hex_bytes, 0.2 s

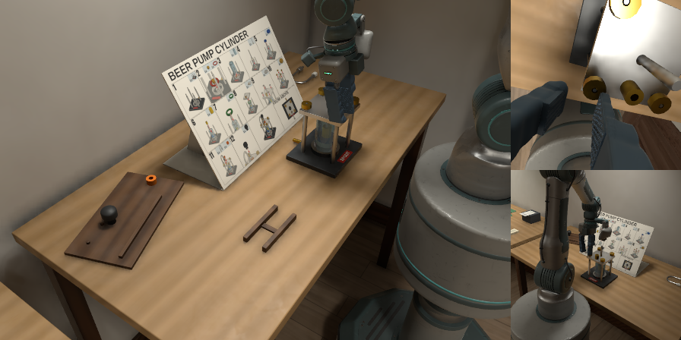R 204 522 877, 20 98 2, 55 -13 83, 32. Base. Camera 695, 0 62 78, 100 0 0

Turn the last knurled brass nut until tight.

7D678F7F3800800800A56800800800
